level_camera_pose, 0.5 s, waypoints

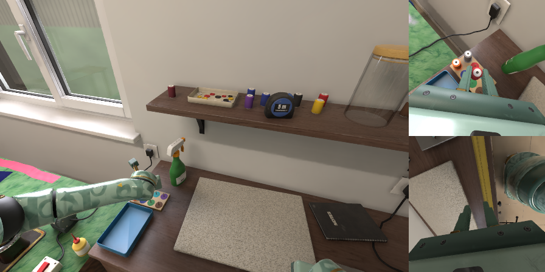R 199 540 137, 6 97 23, -29 24 -92, 29. L -229 573 494, -23 74 64, 94 0 34, 23. Base. Head 18 34. Camera 1476, 0 56 83, 100 0 0
R550635284506597523471524408029 L443643373477574564594500534023 B500500500 E500500

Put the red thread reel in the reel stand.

L441643380477573564594500534017 E500501
